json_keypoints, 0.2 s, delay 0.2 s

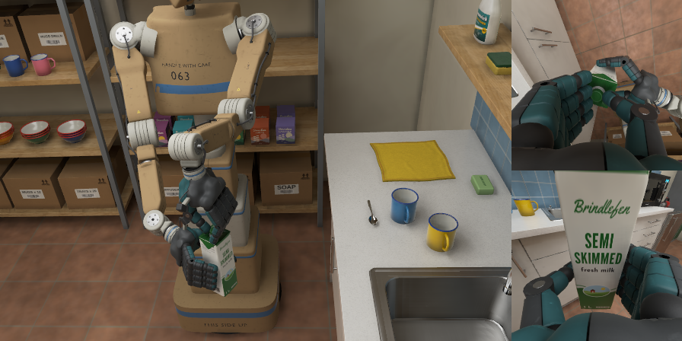R 685 120 923, 54 82 -20, 84 -55 1, 63, tips 0 -45 180, 43 43 183, 14 43 183, -14 43 183, -43 43 183. L 686 118 1089, 5 15 -99, -28 -95 -16, 18, tips 0 25 180, 43 -19 184, 14 -19 184, -14 -19 184, -43 -19 184. Camera 1747 369 2034, -81 -9 -58, -6 100 -7
{"right": {"points": [620.4, 21.5, 947.3, 650.3, 142.4, 922.6, 719.5, 97.1, 923.3], "thumb": [0.0, -45.1, 179.7], "index": [42.7, 43.4, 183.3], "middle": [14.2, 43.4, 183.3], "ring": [-14.2, 43.4, 183.3], "little": [-42.7, 43.4, 183.3]}, "left": {"points": [679.9, 100.2, 1207.9, 680.6, 100.1, 1086.4, 691.3, 135.8, 1092.3], "thumb": [0.0, 24.5, 179.7], "index": [42.7, -19.0, 183.7], "middle": [14.2, -19.0, 183.7], "ring": [-14.2, -19.0, 183.7], "little": [-42.7, -19.0, 183.7]}}

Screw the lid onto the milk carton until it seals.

{"right": {"points": [621.5, 21.0, 948.7, 657.5, 137.9, 924.3, 714.5, 100.5, 924.7], "thumb": [0.0, -24.6, 175.2], "index": [42.7, 31.5, 181.4], "middle": [14.2, 31.5, 181.4], "ring": [-14.2, 32.5, 181.4], "little": [-42.7, 32.5, 181.4]}, "left": {"points": [679.4, 100.8, 1204.9, 679.0, 98.5, 1083.1, 691.0, 138.4, 1089.6], "thumb": [0.0, 26.1, 179.8], "index": [42.7, -21.0, 183.7], "middle": [14.2, -21.0, 183.7], "ring": [-14.2, -21.0, 183.7], "little": [-42.7, -21.0, 183.7]}}
